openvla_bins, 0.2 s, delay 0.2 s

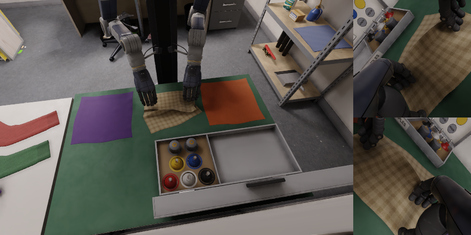R -119 -95 790, 0 56 83, 41 76 -51, 52, tips 15 14 124, 21 80 125, 4 80 125, -12 81 121, -28 83 109. L 52 -115 802, 2 55 84, 17 -83 54, 52, tips 15 -14 125, 21 -80 125, 4 -81 125, -12 -81 122, -28 -83 110. Base. Camera 638, -1 -54 -84

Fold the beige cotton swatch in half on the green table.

128 129 130 128 128 128 137 128 128 128 128 128 128 128 128 128 128 128 128 128 128 128 128 129 129 128 128 128 139 128 128 128 128 128 128 128 128 128 128 128 128 128 128 128 128 128 128
